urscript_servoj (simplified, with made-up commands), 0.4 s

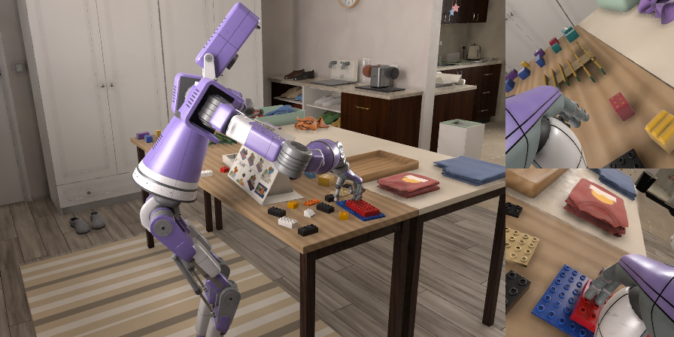R joints 78 50 -72 97 47 -56 49, 546 -192 845, -10 8 -99, 99 8 -9, 71, tips 15 1 124, 23 88 126, 6 88 124, -10 40 66. L joints 102 80 -104 66 59 -69 102, 376 701 889, 1 0 -100, 21 -98 0, 96, tips 15 12 123, 21 -106 124, 4 -106 125, -13 -107 122. Torso joints 452. Base. Camera -249 -1687 1498, 26 92 -30, 96 -28 -3
right: servoj([1.3643, 0.8672, -1.2648, 1.6870, 0.8131, -0.9851, 0.8601])
right: rq_move(65)
right: set_thumb([0.015, 0.001, 0.124])
right: set_index([0.023, 0.088, 0.126])
right: set_middle([0.006, 0.088, 0.124])
right: set_ring([-0.010, 0.040, 0.066])
left: servoj([1.7825, 1.3975, -1.8087, 1.1468, 1.0313, -1.2054, 1.7778])
left: rq_move(0)
left: set_thumb([0.015, 0.012, 0.123])
left: set_index([0.021, -0.106, 0.124])
left: set_middle([0.004, -0.106, 0.125])
left: set_ring([-0.013, -0.107, 0.122])
set_torso([0.452])
set_base([0.000, 0.000, 0.0000])

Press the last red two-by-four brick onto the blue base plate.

right: servoj([1.3798, 0.8318, -1.2881, 1.6917, 0.7559, -1.0775, 0.8707])
right: rq_move(45)
right: set_index([0.024, 0.095, 0.125])
right: set_middle([0.006, 0.096, 0.126])
left: servoj([1.7868, 1.3967, -1.8065, 1.1480, 1.0295, -1.2108, 1.7770])
set_torso([0.450])
set_base([0.000, 0.000, 0.0004])
